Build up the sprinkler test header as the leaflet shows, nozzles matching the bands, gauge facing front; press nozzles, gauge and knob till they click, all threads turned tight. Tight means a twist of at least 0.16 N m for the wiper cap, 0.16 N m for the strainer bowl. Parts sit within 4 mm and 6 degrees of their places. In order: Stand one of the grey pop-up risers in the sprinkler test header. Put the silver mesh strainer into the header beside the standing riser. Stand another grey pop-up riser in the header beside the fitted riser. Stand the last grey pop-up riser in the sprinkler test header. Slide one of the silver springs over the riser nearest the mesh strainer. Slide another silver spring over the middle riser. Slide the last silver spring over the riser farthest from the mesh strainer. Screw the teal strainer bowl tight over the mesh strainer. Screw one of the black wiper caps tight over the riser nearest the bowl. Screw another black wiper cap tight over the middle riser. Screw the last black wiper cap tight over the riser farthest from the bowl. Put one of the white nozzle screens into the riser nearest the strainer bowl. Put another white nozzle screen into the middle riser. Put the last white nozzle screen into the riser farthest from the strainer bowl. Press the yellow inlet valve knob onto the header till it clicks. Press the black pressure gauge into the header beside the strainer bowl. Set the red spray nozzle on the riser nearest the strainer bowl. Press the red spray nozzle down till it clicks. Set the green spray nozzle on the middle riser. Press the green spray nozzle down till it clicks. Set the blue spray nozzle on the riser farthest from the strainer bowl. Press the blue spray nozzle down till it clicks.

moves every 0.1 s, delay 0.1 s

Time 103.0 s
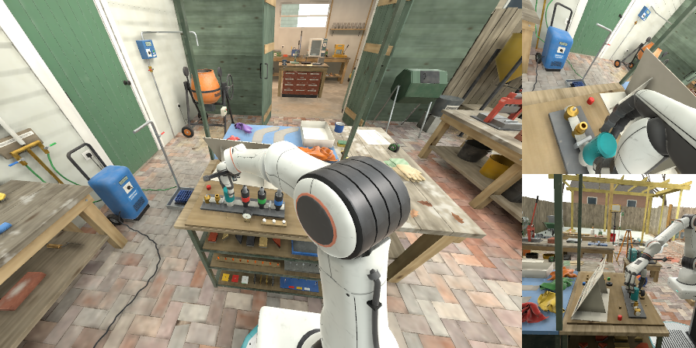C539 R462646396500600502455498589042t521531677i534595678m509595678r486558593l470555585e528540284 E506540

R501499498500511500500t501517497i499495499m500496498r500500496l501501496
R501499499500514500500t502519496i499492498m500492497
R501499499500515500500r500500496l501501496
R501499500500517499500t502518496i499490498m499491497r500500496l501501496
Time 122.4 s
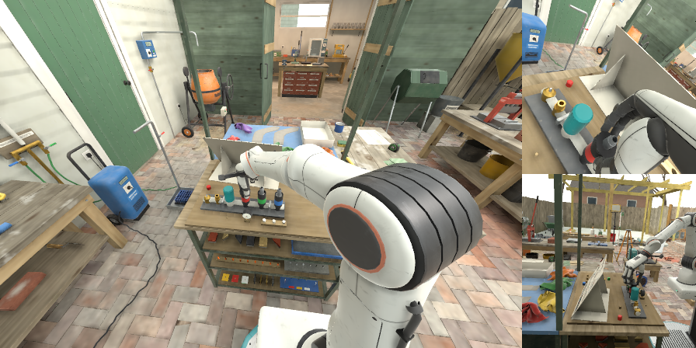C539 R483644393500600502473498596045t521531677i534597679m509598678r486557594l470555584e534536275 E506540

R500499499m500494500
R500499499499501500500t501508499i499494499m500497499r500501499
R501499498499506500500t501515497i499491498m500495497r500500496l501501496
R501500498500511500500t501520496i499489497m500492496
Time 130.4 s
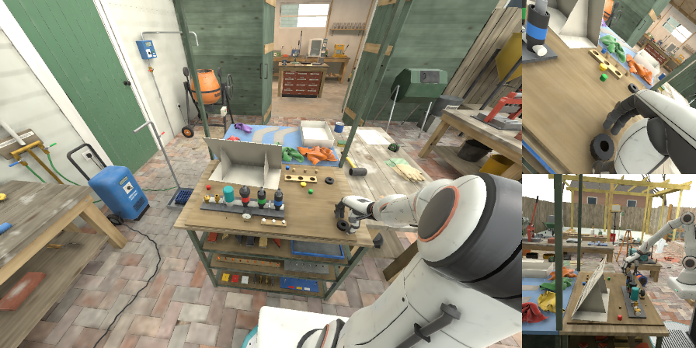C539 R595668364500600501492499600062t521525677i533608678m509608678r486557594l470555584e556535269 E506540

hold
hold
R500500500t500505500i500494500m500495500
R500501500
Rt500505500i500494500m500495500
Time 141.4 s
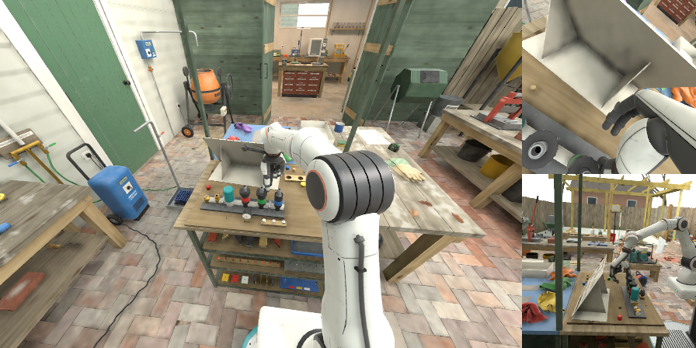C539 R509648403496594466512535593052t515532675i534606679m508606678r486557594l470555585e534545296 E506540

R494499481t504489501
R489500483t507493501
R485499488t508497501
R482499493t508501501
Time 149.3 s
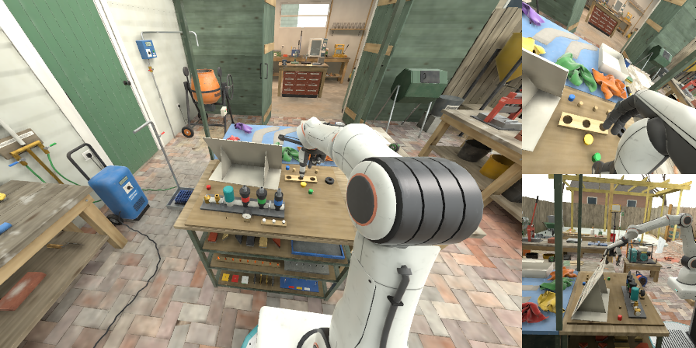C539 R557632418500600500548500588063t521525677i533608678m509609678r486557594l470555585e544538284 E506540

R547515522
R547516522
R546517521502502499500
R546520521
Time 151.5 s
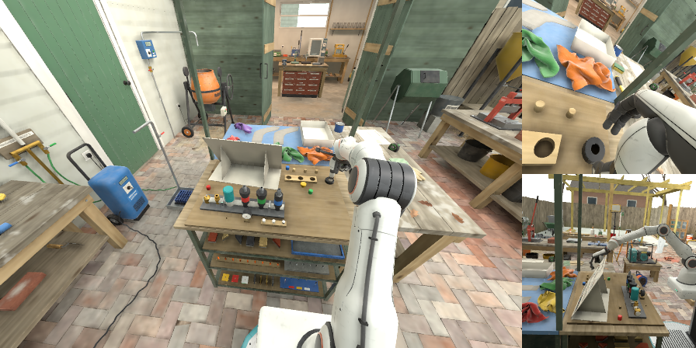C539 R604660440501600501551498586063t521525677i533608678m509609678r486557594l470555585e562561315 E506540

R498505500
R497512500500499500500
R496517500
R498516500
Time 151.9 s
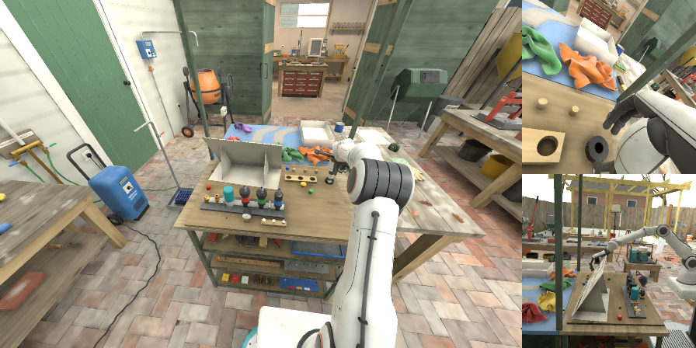C539 R603664441501600501551499586063t521525677i533608678m509609678r486557594l470555585e562562316 E506540

R499512500
R500508499
hold
hold
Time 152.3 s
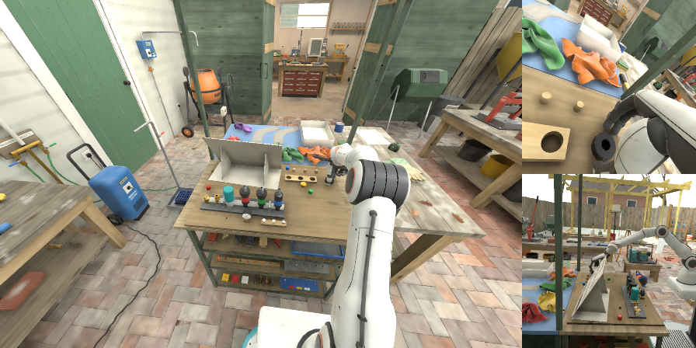C539 R602669441501600501551499586063t521525677i533608678m509609678r486557594l470555585e563564317 E506540

hold
R500499499
Rt501503500i500497500m500497500
Rt501505500i500495500m500494500
R500500499i500495500
Rt500504500i500495500m500494500
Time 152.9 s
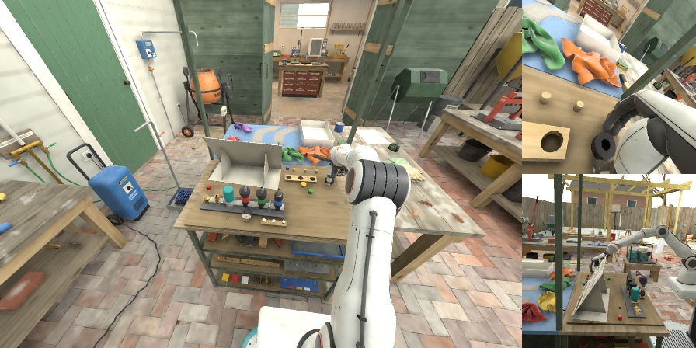C539 R602669441501600501551499586057t521527677i533606678m509606678r486557594l470555585e563563317 E506540

Rt500504500i500495500m500494500
Ri500495500m500494500
Rt500504500i500495500m500494500
Rt500499500i500495500m500498500
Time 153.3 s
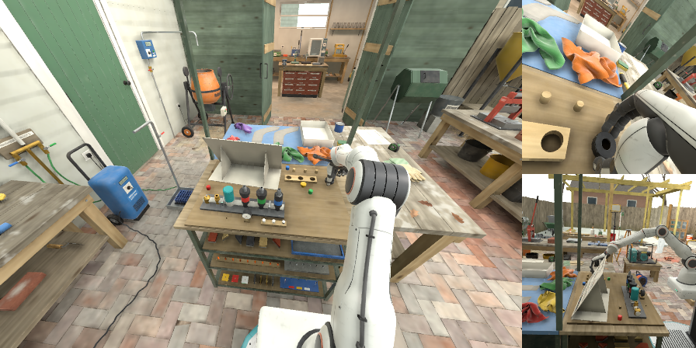C539 R602669441501600501551499586046t522531677i533599678m509598678r486557594l470555585e563564317 E506540

Ri500499500m500500499
Rt500508498i500498499m500496498r500500499l500500499
R499498499t501516497i499495498m500493497r500500496l501500496
R498491498t501521496i499492498m500490497
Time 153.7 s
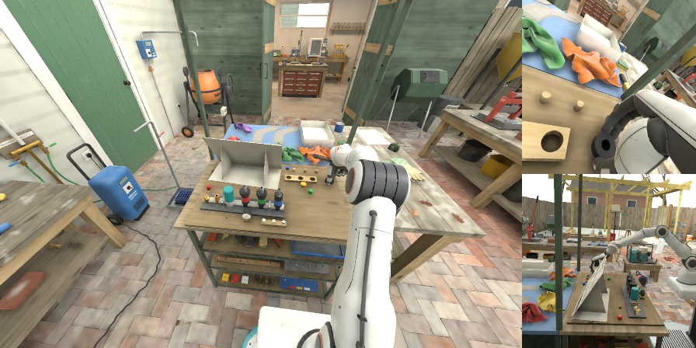C539 R602669441501600501551499586044t521531676i534597678m509596678r486557594l470555584e563564317 E506540

R495482496t501519496r500500496l501501496
R487474490r500500496l501501496
R477470484500499500500r500500496
R468469480500498500500r500501496l500501497
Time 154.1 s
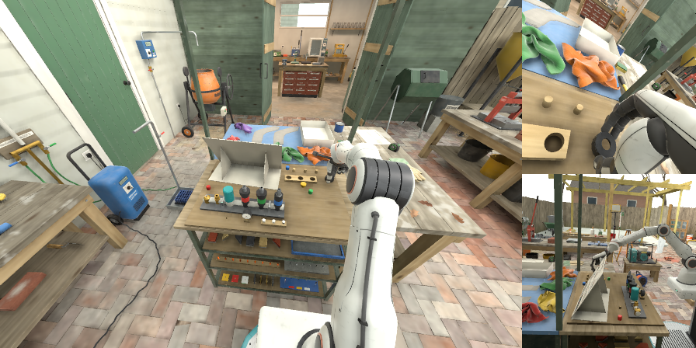C539 R600663439501600501551498586041t522534676i534597678m509596678r486557588l470556579e561559314 E506540

R463471476499497500500r500501496l500501497
R461474474499497500500
R461475474499497501500r499501496l500501497
R460477474499497501500
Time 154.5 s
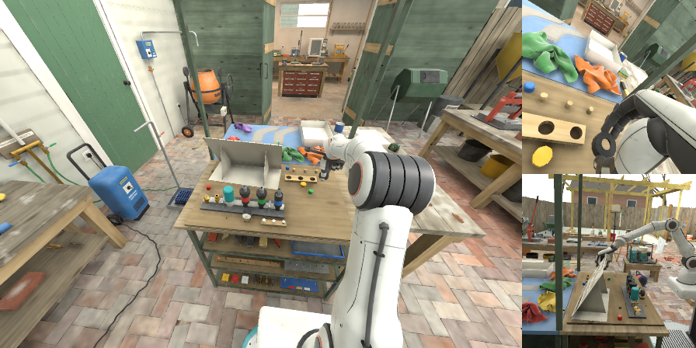C539 R585650429502600502548497588041t522534676i534597678m509596678r486557584l470557575e554548302 E506540

R459478473499496501500
R460480473499496500500r500502498l500501499
R460480473499496501500
R459480473499496501500
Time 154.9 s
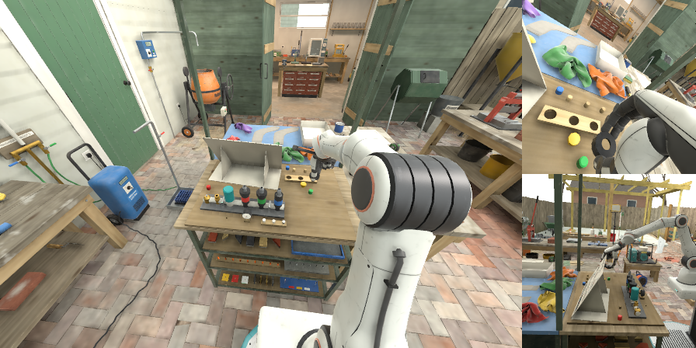C539 R568641418502600503543497590041t522534676i534597678m509596678r486558581l469559573e548540288 E506540

R459481473498497501500r499502499
R457482472498497501500
R458484472499496501500
R458485472499496501500
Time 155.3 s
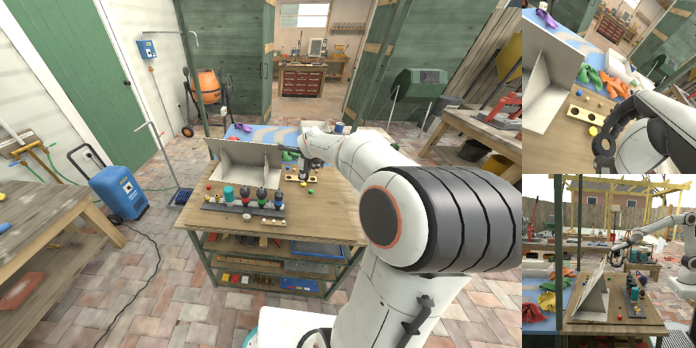C539 R550633407502600503539497592041t522534676i534597678m509596678r485561579l469559572e544535274 E506540

R458487473499497501500
R459490474499498501500
R462494474498498501500
R469500479498498501500
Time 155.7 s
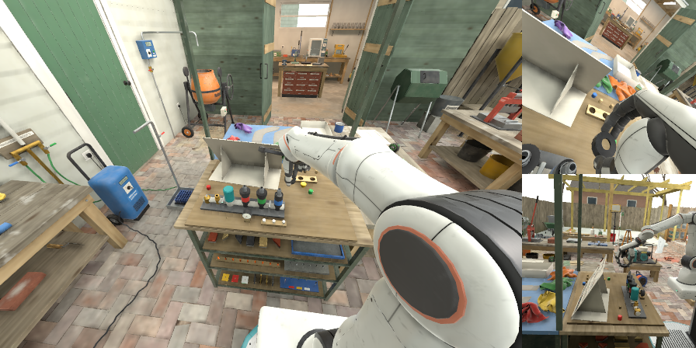C539 R532627396502600503535496594041t522534676i534597678m509596678r485561579l469559572e542533263 E506540

R477506485
R487514491499499501500
R495517496
R499516498
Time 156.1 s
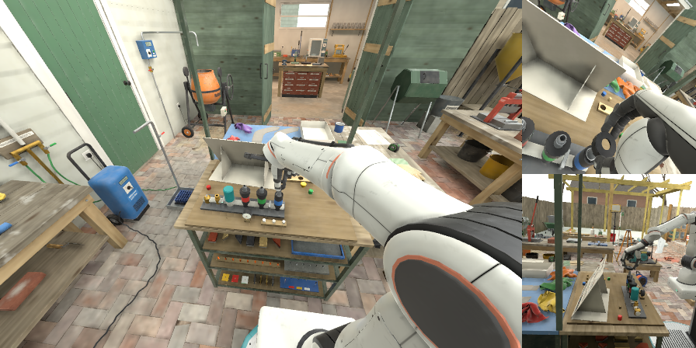C539 R522629389502600502533497594041t522534676i534597678m509596678r485561579l469559572e542533260 E506540

R500510500
R501505500
R501501499
hold
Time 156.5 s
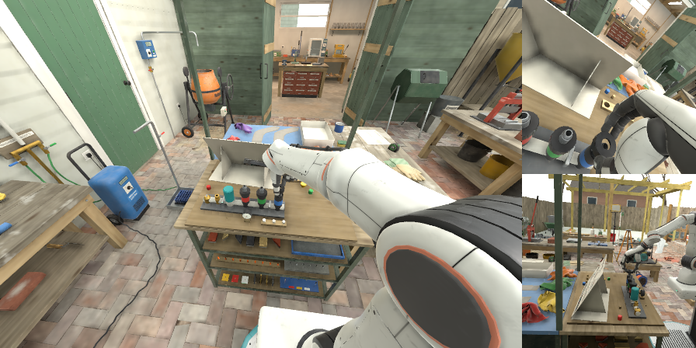C539 R522635389501600502533498595041t522534676i534597678m509596678r485561579l469559572e542533262 E506540

hold
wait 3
R502499499t502517496
hold
hold
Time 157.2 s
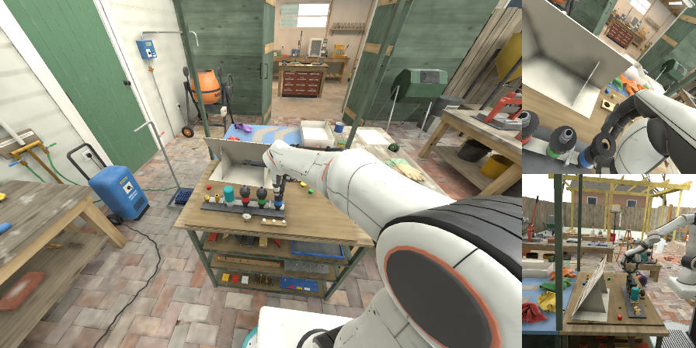C539 R522635388501600502533498595041t522534676i534597678m509596678r485561579l469559572e542533261 E506540

hold
R500501499501500498500
R500503497503500495500
R499504496505500492500
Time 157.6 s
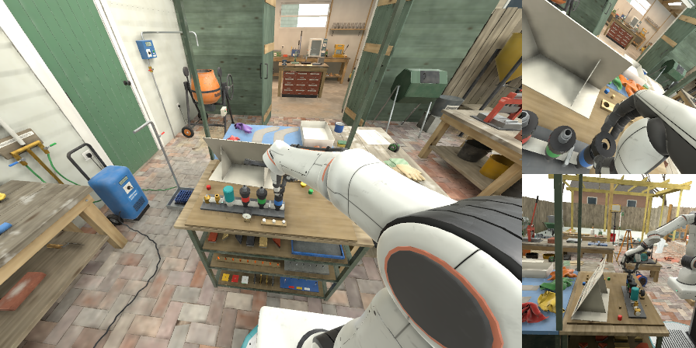C539 R522635388502600502532497595041t522534676i534597678m509596678r485561579l469559572e542533261 E506540

R498504496506500491500
R498504497505500492500
R498504498503500495500
R500503499
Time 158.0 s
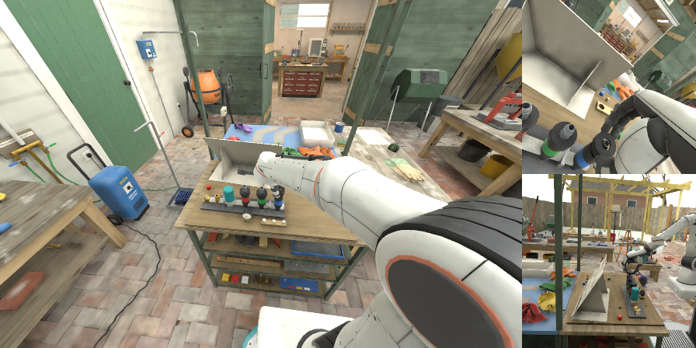C539 R522637388514599510531486594041t522534676i534597678m509596678r485561579l469559572e541533261 E506540

R502501500
R503500501499500502500
R504499501498500504500
R504500501496500506500
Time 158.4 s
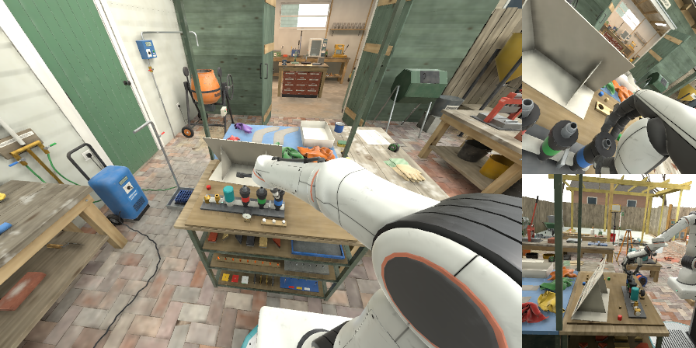C539 R522638388515598510531486594041t522534676i534597678m509596678r485561579l469559572e541533262 E506540

R503500501494500508500
R502502501495500508500
R501502500497500506500
R501503499498500503500
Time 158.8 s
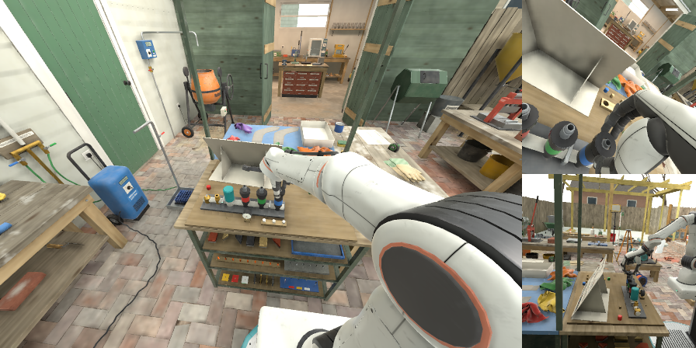C539 R522639388504600503532496594041t522534676i534597678m509596678r485561579l469559572e541533262 E506540

R501504499t500517497i499491498m499490497
R501505499
R501506499
R501504499
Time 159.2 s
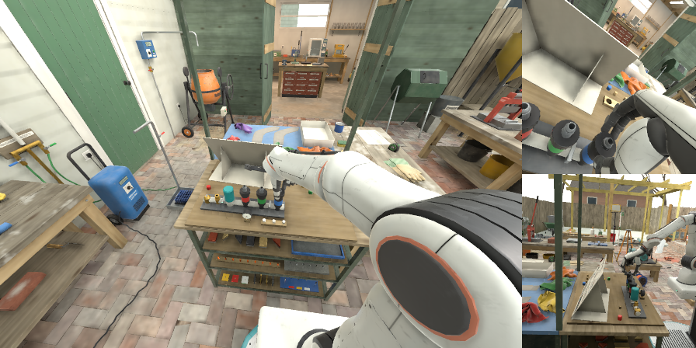C539 R522641388502600501532498595041t522533676i534596678m508595678r485561579l469559572e541533264 E506540

R501499499
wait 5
Ri499493498m500491497
R501500499t500508499i499497500m500496499
R500501501499500501500t500499500i500501500m499500500
R494505511494497502500m500501500
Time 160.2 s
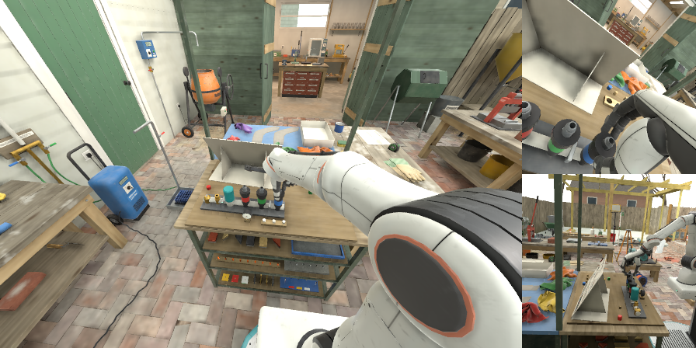C539 R522641388502600501533498595042t522533677i534596678m508595678r485561579l469559572e541533264 E506540

R488508523488493504500t500499500i500502500m500502500
R489509530485491505500t501500500i500503500m501503500
R496507529485490505500t501503499i500504500m500504500
R502506525485490504500t498502499i500507500m500509500r500499502l500500503
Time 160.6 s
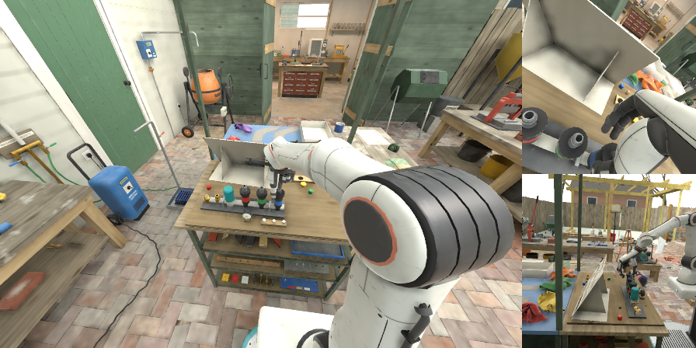C539 R518644395498599485525515596053t524523677i534598678m508597678r485561579l469559572e539536278 E506540

R507505522486491504500t495504499i500506500r500497509l500499505
R514503516492494503500t492503499r500498506l502496506
R520500510t490502499i500502500m501501500l501497507
R523499501t486501499r501498505l500500504
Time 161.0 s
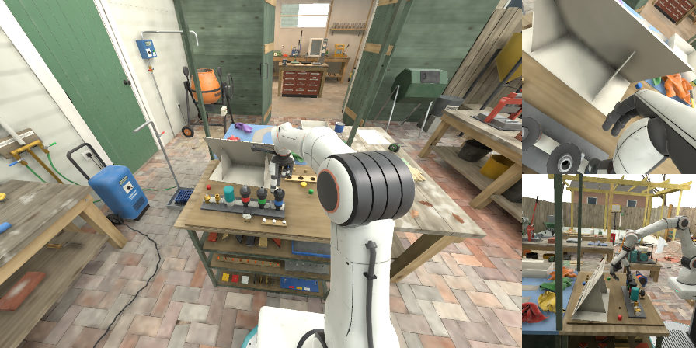C539 R519646403495594465513535593058t531526676i534605678m508606678r485558586l469557577e538544295 E506540

R523501494t484495500l500501504
R519502487t489490501r500498504l501500502
R514502483t493487502r500500503l501499503
R507501480t498487502l501499501
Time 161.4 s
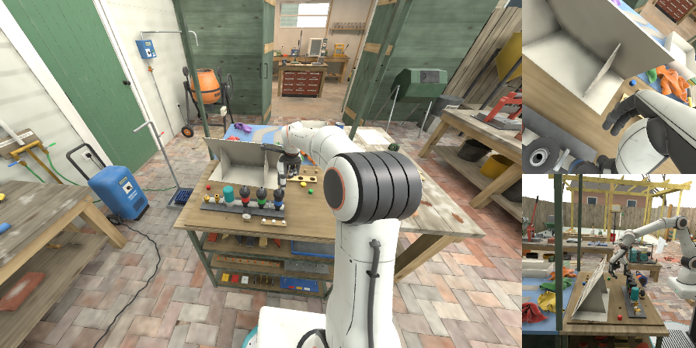C539 R528646402495594466512535593051t515534675i534606678m509606678r486556591l469557583e540543294 E506540

R501499479t502489501r500501502l501499501
R494499480t505493501
R489500484t507496501
R484500489t507499501
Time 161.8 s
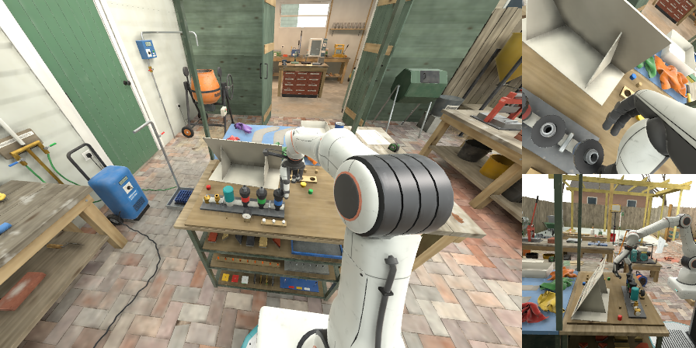C539 R529647395495594466512534593064t514521676i534606678m509606678r486557594l470555584e541539287 E506540

R482499494t507502500
R481499501t507504500
R482499507t506506500
R486499513t505508500
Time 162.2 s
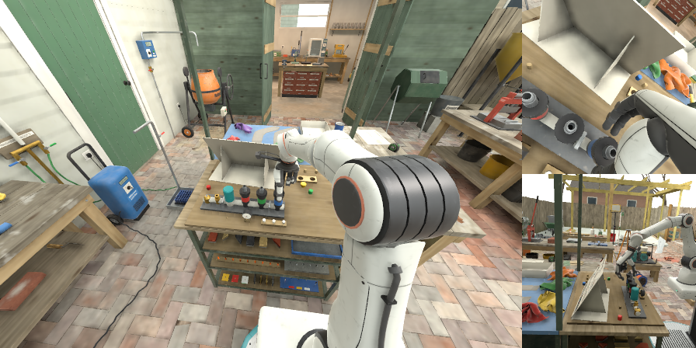C539 R522647392496594466512534593067t520517677i534606678m509606678r486557594l470555585e539539286 E506540

R491499517t503510499
R498499520t500511499
R505499520t498511499
R512499517t495509499
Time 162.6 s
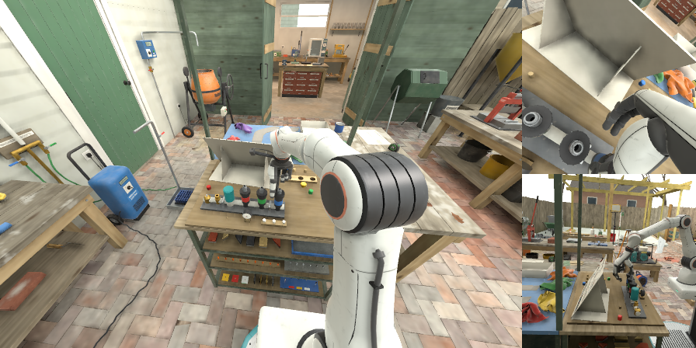C539 R517647398496594466512535593063t527522677i534606678m509606678r486557594l470555585e538542292 E506540

R518499513t492506499
R522499506t490502499
R523500499t489497500
R521501492t491493501
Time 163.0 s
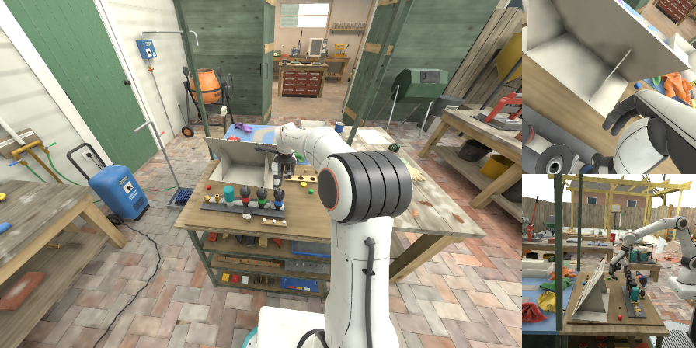C539 R522647404495594466513535593049t526536675i534606678m509606678r486557594l470555585e539544296 E506540

R517501486t493489502
R511501481t495486502
R505500479t500485502
R498500479t503487501
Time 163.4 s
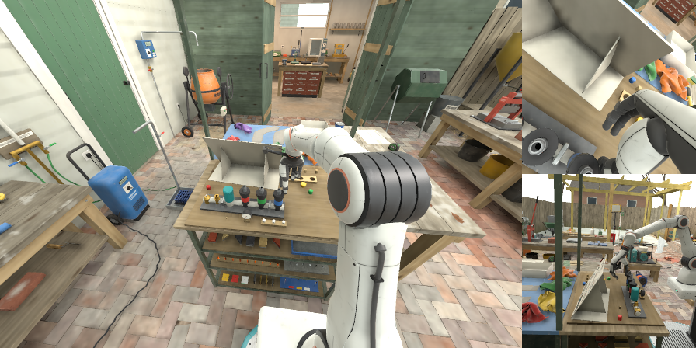C539 R529648400495594466512534593052t515533676i534606678m509606678r486557594l470555585e541542292 E506540

R492499482t506490501
R486499486t508494501
R483499491t508498501
R481499497t508501500
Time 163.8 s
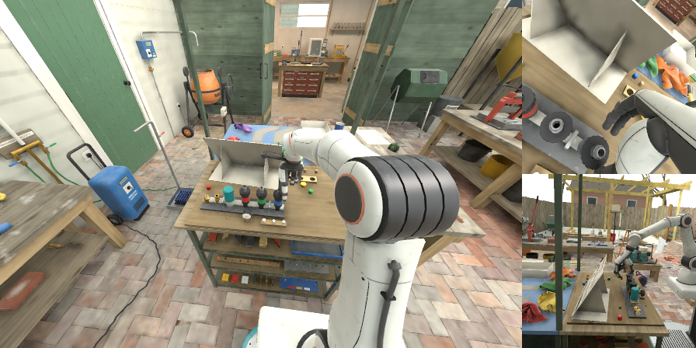C539 R527648393495594466512534593066t516519677i534606678m509606678r486557594l470555585e541539286 E506540

R481499503t506504500
R483499510t505507500
R487499515t503508500
R492499519t501509499
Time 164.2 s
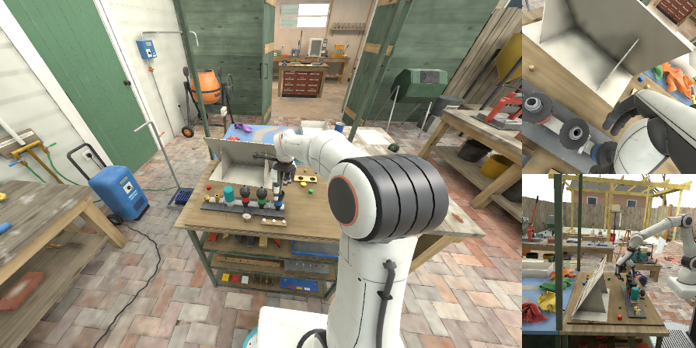C539 R519648393496594466512534593067t524517677i534606678m509606678r486557594l470555585e538540288 E506540

R498499521t499509499
R505499520500496500500t497508499
R512499517500492500500t496506499
R517499511500491501500t494503499
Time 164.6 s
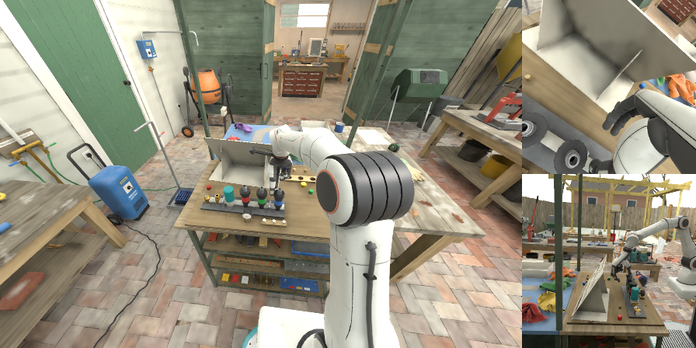C539 R517648402497594465510535593058t527526676i534606678m509606678r486557594l470555585e537543295 E506540

R521500505501491500500t492501500
R521501496501491500500t492497501
R519500489502491500500t494495501
R515497481507491501500t495491501
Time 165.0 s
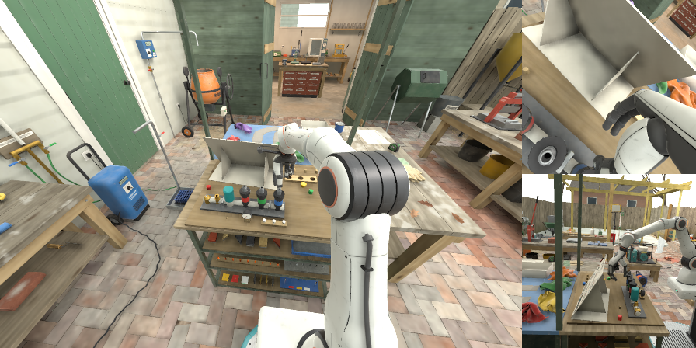C539 R524648405501594465498535594050t522534675i534606678m509606678r486557594l470555585e539545297 E506540

R511494475513491502500t498489501
R505492469516491502500t500490501
R499492467517491503500t502492501
R488492471516491503500t503500500
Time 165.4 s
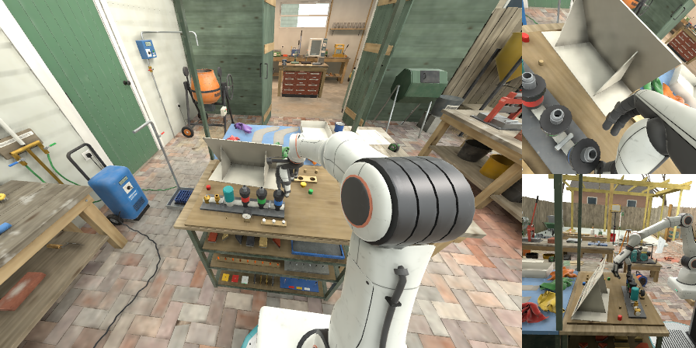C539 R528646395503599484482516597061t517524677i534606678m509606678r486557594l470555585e543535275 E506540

R480493477515492503500t503503500
R485496487509496503500t503504500
R496499495502499502500
hold
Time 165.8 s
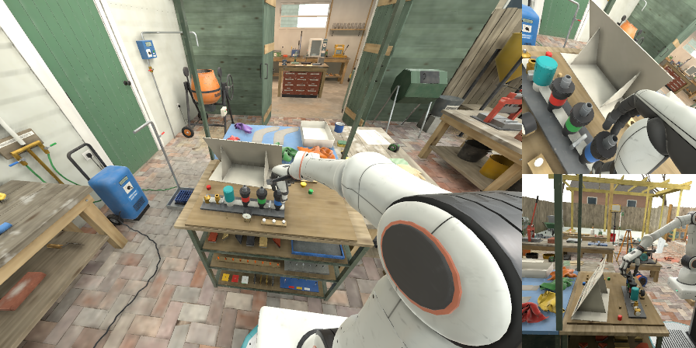C539 R522644388500600503473497596059t521525677i534606678m509606678r486557594l470555585e543533264 E506540

Rt500501500
R500499499500499500500t500503500i500498500m500497500
R501499499500493500500t500505500i500496500m500495500
R501499499500486500500t500505500i500496500m500495500
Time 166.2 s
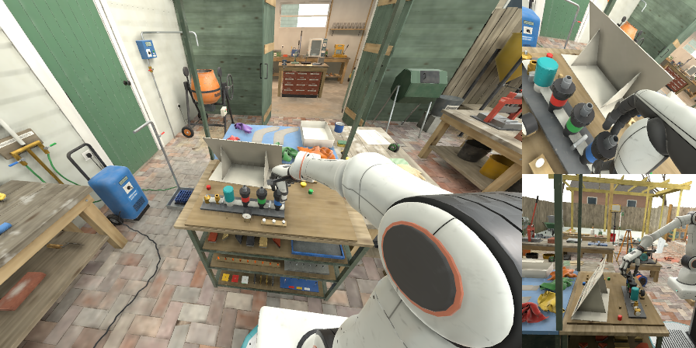C539 R522644388499600502473498596057t521527677i534606678m509605678r486557594l470555585e543533264 E506540

R501499500500482500500t500505500i500496500m500495500
R500498500500480500500t500505500i500496500m500495500
R500498500500476500500t499500500i500496500m500495500
R500499500500475500500i500496500m500499500
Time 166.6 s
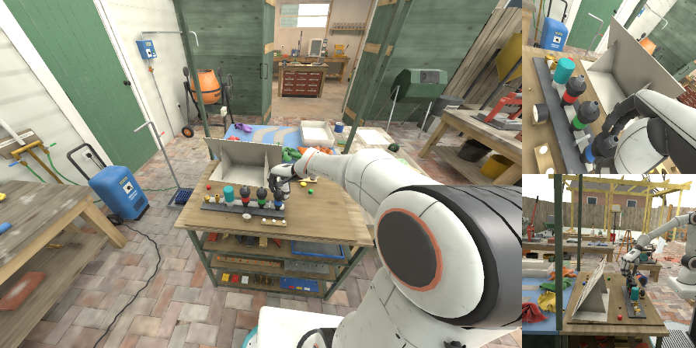C539 R522644388500600502450498586046t522532677i534600678m509599678r486557594l470555585e544534268 E506540

R501499500500484500500t499500499i500496500
R501499499500494501500i500496500
Rt500503500i500501500m500499500
R501500499500500500500t501510499i500498499m500496499r500501498l500501499
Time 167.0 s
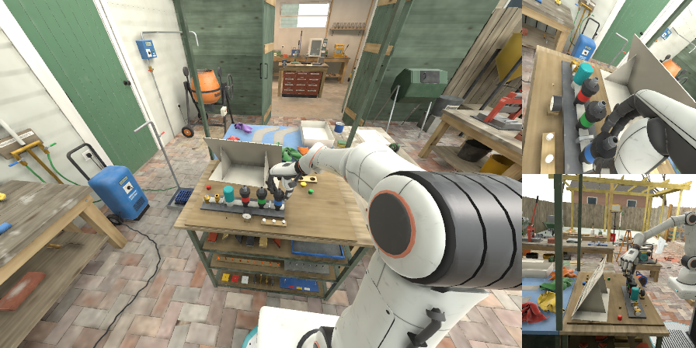C539 R522644388499600502430498572045t521530677i534596678m509598678r486557594l470555585e545535273 E506540

R501500499500502500500t501516498i499494499m499493498r500500496l500500496
R500499499500508500500t501519496i499491498m499491497r500500496l501500496
R500499499500515500500r500500496l501501496
R500499500500519500500t502519496i499491498m500491497r500500496l501501496
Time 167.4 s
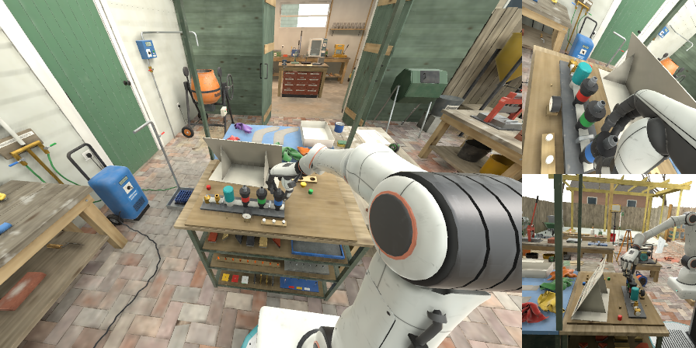C539 R522644388499600502434498575042t521533677i534596678m509596678r486557590l470555581e545535272 E506540

R500499500500519500500r500500496
R500499499500518499500r500501496l500501497
R501499499500517499500r499501496l500501497
R500499499501515499500
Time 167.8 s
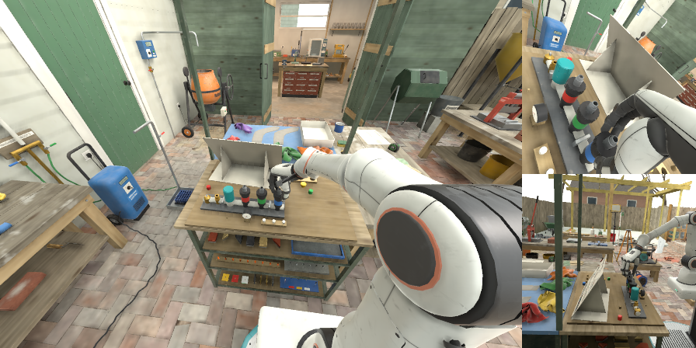C539 R522644388500600501457499590041t521533677i534596678m509596678r487557585l470557577e544534267 E506540

R500499499501513499500r499501497l500501497
R501499499500513500500
R501499499500512500500
R501499499500512499500t503519496i498491498r500502498l500501499
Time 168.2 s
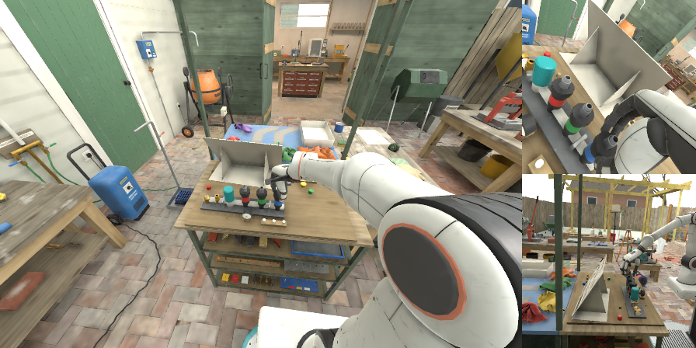C539 R522644388501600502477498597041t521533677i534596678m509596678r486558581l469558574e543533264 E506540

R500499499500511499500
R500499499500512500500
R501499499500513500500r500502499
R501499499500514500500
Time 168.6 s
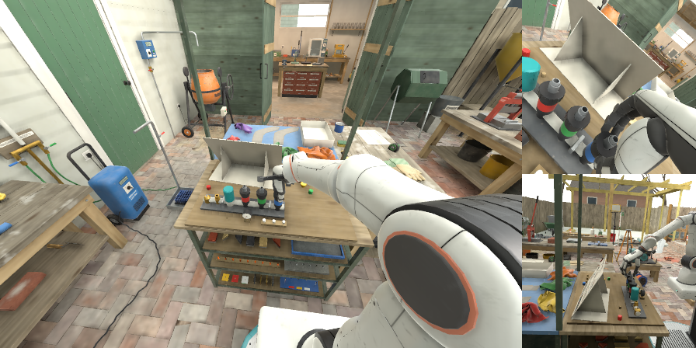C539 R522644388501600502495498600041t521533677i534596678m509596678r486560580l469559573e542533263 E506540

R500499499500516500500
R500499499500518499500
R501499500500519499500
R501499500500519500500
